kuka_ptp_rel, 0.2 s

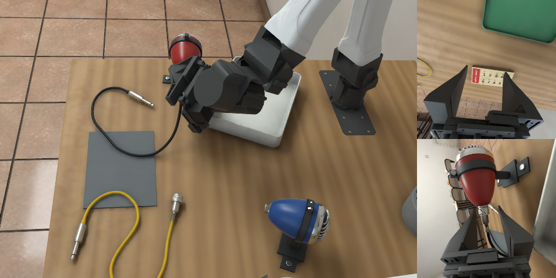R joints 27 10 134 2 144 -57, 417 -295 71, 66 -57 -49, -55 8 -83, 48. L joints 0 26 75 80 89 1, 398 293 112, -2 -2 -100, -1 100 -2, 75. Camera 493 394 663, -14 -66 -74, -99 11 9

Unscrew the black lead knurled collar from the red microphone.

R: PTP_REL {A1 1.25, A2 1.34, A3 9.51, A4 -28.79, A5 6.70, A6 -7.62}
